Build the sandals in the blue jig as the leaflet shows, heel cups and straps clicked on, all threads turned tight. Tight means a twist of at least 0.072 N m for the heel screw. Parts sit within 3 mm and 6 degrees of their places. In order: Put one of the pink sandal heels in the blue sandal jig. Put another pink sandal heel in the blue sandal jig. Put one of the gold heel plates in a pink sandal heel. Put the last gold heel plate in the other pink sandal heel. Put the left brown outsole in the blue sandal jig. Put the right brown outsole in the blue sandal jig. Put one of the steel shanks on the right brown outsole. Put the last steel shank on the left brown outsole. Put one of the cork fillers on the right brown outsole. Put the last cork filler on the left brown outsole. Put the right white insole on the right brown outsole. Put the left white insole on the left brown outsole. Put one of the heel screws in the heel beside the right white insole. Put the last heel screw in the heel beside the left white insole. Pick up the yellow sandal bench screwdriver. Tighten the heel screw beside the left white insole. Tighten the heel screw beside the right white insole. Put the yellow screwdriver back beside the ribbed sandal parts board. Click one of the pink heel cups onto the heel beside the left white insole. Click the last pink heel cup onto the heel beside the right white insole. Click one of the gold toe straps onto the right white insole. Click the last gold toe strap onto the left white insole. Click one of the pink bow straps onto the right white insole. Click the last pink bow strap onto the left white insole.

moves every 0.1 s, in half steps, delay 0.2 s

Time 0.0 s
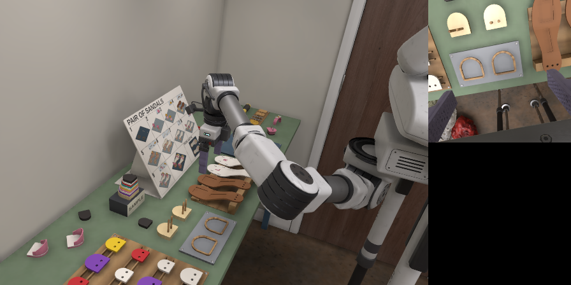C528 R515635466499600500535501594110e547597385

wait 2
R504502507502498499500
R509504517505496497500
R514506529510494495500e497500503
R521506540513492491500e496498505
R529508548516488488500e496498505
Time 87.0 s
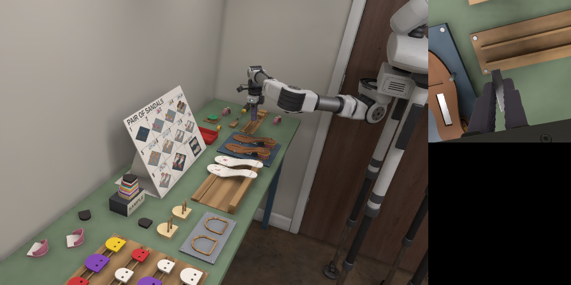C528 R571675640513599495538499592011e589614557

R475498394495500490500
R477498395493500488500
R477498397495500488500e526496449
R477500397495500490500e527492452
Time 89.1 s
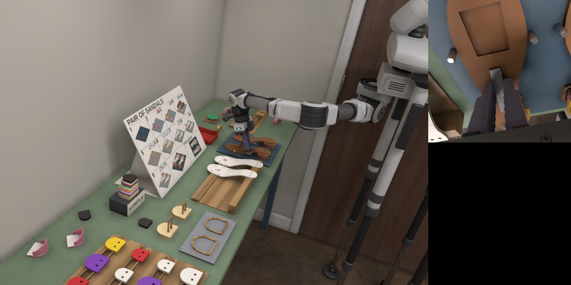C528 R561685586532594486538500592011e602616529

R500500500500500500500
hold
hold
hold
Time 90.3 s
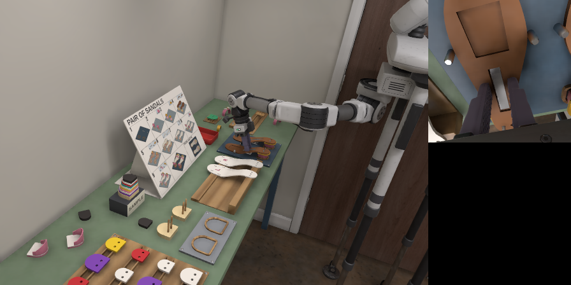C528 R561686586532594487538499592028e602617529

hold
R498494501
R495482503
R494466505
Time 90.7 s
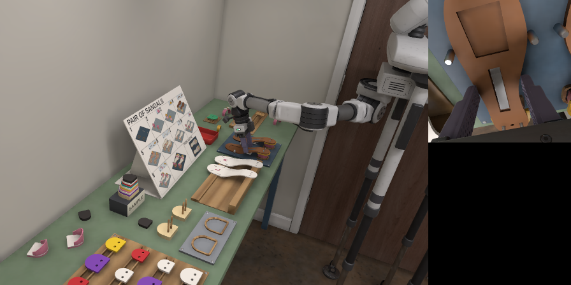C528 R561686586532594487538499592052e602617529

R498454508499504502500
R503456524501512502500
R512468550503524505500e486478525
R519484575505530506500e478486537
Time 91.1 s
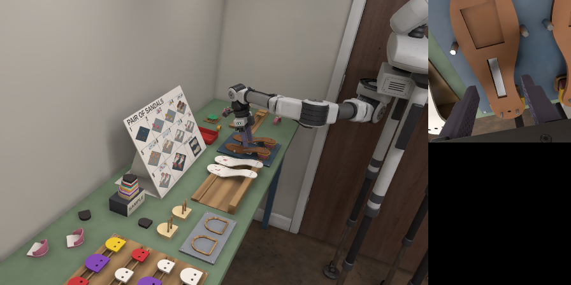C528 R561678588531594487540500591052e602614529

R525492591505532506500e474492546
R525498597505532506500e469502555
R525500597505534506500e470500560
R526502595505536506500e470502564
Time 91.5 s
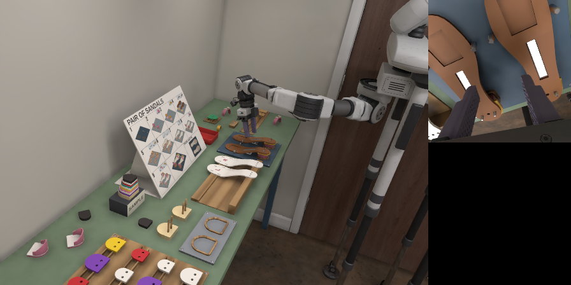C528 R565675604524596483559499581052e598611536

R526500595504536507500e474498565
R525500597507536506500e476504566
R527500598509536505500e479502571
R525500597509536505500
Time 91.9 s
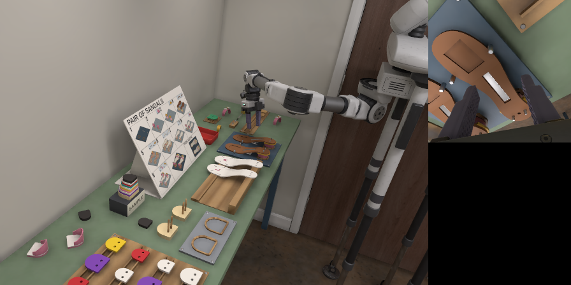C528 R570675624515597481578501562052e592611550

R526500595507536504500
R528502596508536502500
R527502598508536502500e490504574
R527502598510536503500e494500575
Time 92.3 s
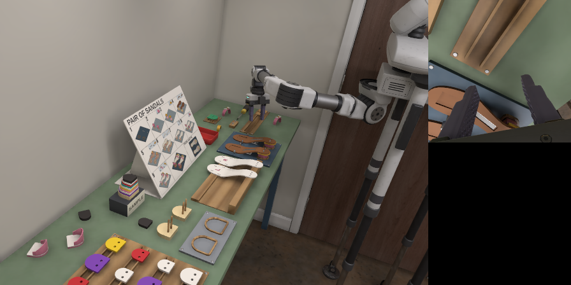C528 R576675645507598483592500539052e588612565

R525500597509536505500e498500577
R525502597508536502500e501508580
R527500600508536500500e505510581
R529500598509536498500e509510582
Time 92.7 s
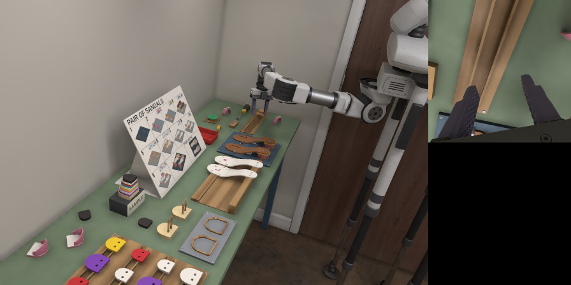C528 R581675666501599488599501513052e586613582

R529500598509536498500e513512577
R529502598509536498500e517510582
R530506601508534500500e522510580
R527514592508532500500e523514576
